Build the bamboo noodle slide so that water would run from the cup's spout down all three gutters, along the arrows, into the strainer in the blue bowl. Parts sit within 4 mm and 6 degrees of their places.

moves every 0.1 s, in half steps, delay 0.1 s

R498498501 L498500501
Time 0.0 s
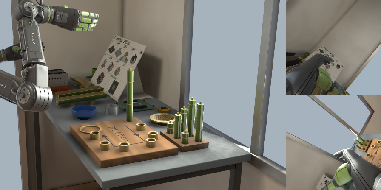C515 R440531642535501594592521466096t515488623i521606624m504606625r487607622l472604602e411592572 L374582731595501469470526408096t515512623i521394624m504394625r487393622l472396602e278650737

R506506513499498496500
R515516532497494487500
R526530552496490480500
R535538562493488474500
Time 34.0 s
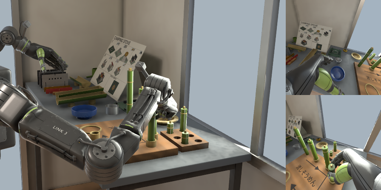C515 R506610582462578550577497564018t516528625i521561625m504561625r490540566l479539559e473607483 L408590673558571459443500418096t515512623i521394624m504394625r487393622l472396602e304602671

R497516500
R497514500
hold
R500500500
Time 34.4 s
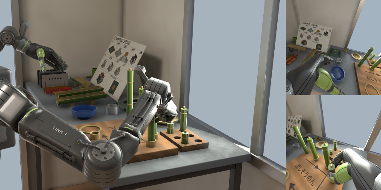C515 R506613582462578550577497564018t516528625i521561625m504561625r490540566l479539559e472608482 L408590673558571459443500418096t515512623i521394624m504394625r487393622l472396602e304602671

hold
R499500498
Rt499502500i500499500m499500500
Rt500501500i500499500m499500500
Rt500499500i500501500m500501500
Rt500497500i500503500m501503500
R500496500t500495500i499505500m500505500
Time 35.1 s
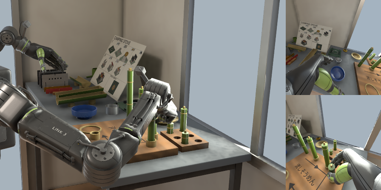C515 R506613582462578550577497564021t516526625i521562625m504562625r490540566l479539559e472608482 L408590673558571459443500418096t515512623i521394624m504394625r487393622l472396602e304602671

R500480500t500491499i501511500m501513500
R504462502t500494499i502509500m501510500
R517444507497500497500t499497500m502507500
R532438512495500497500i502502500
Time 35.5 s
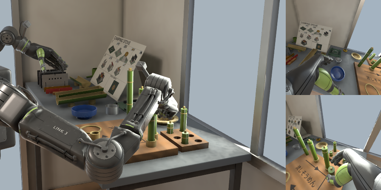C515 R507608582462578550577497564039t516519624i522573625m505573625r490540566l479539559e473607484 L408590673558571459443500418096t515512623i521394624m504394625r487393622l472396602e304602671

R555452521489500494500
R573478529487500491500t500501500
R574512531485500489500
R568542526485500489500
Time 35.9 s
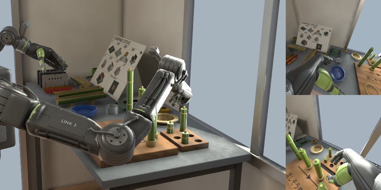C515 R521601587466584543577498564040t515519625i523574625m506574625r490540566l479539559e479602498 L408590673558571459443500418096t515512623i521394624m504394625r487393622l472396602e304602671

R554556520487500491500
R543558516489502491500
R532550512492502491500
R523540509495500494500
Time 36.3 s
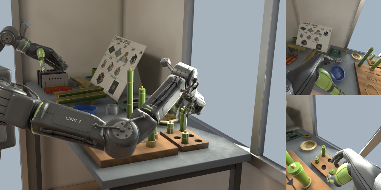C515 R532614591471589535577500564040t515519625i523574625m506574625r490540566l479539559e481602508 L408590673558571459443500418096t515512623i521394624m504394625r487393622l472396602e304602671

R518526506496500495500
R511516504
R507506502499502498500
R503502500
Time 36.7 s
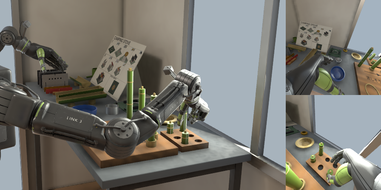C515 R536619593474591532577500564040t515519625i523574625m506574625r490540566l479539559e481603512 L408590673558571459443500418096t515512623i521394624m504394625r487393622l472396602e304602671

hold
hold
R499518498499498498500
R502536499
R502544499
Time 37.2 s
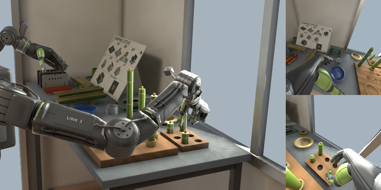C515 R536621593474591531577500564040t515519625i523574625m506574625r490540566l479539559e481604512 L408590673558571459443500418096t515512623i521394624m504394625r487393622l472396602e304602671

R500540500
R499532498
R499522498
R499512498
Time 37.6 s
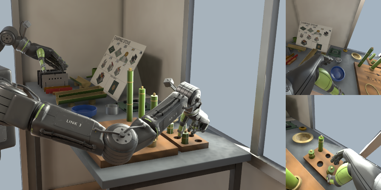C515 R537630593474591531577500564040t515519625i523574625m506574625r490540566l479539559e480608511 L408590673558571459443500418096t515512623i521394624m504394625r487393622l472396602e304602671

hold
hold
hold
Rt501511500i498496501m498496501
hold
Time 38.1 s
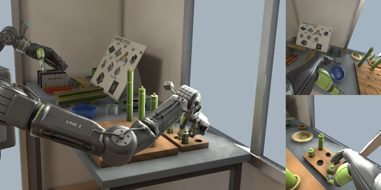C515 R537632593474591531577500564039t515520625i523574626m506574625r490540566l479539559e480608511 L408590673558571459443500418096t515512623i521394624m504394625r487393622l472396602e304602671

Rm498496501
Ri499495500m499495500
Rt500501500i500494500m500495500
Ri500494499m500494499
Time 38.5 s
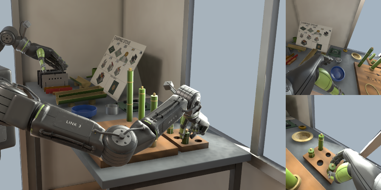C515 R537632593474591531577500564023t516530625i521568626m504568626r490540566l479539559e480608511 L408590673558571459443500418096t515512623i521394624m504394625r487393622l472396602e304602671

Ri500494499m500494499
Ri499492498
Rt500502499i499492498
Rt500504498i499492498
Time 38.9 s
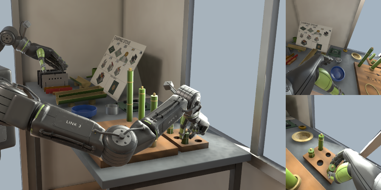C515 R537632593474591531577500564019t516528625i521562626m504562625r490540566l479539559e480608511 L408590673558571459443500418096t515512623i521394624m504394625r487393622l472396602e304602671

Ri499492498
Rt501508498
R499494498t501511498i500493498
R496480498
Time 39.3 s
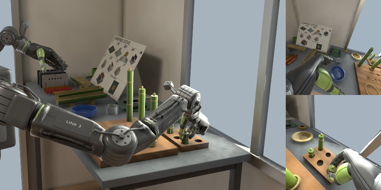C515 R537632593474591531577500564019t515527624i520560626m504561625r490540566l479539559e480608511 L408590673558571459443500418096t515512623i521394624m504394625r487393622l472396602e304602671

R492462497
R481442493500496500500
R470428489500492500500e508472488
R457418487500490500500t501502500i500500499e507468481
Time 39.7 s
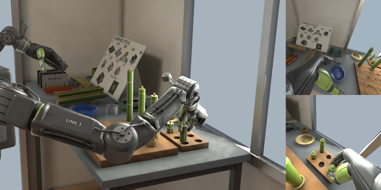C515 R534623592474591531575500566018t514528624i521561626m504562625r490540566l479539559e480606510 L408590673558571459443500418096t515512623i521394624m504394625r487393622l472396602e304602671

R447416485498488501500t501504500m501498500
R440414483498486501500t501506499i500499499
R440414483500484500500t501508499i500497499m501497499
R440414483500486500500t501509498i500495499m500496498
